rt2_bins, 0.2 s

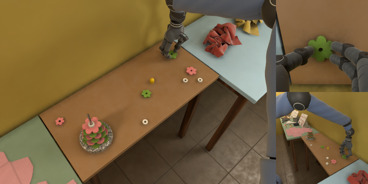R 315 -1093 28, -1 0 -100, 72 69 -1, 35, tips 0 -29 176, 15 28 178, -15 29 178. Base. Camera 378 -192 893, 8 -57 -82, -99 -13 0

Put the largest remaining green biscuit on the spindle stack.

0 129 128 130 128 128 128 222 128 129 127 128 127 127 128 127 128 128 128 128
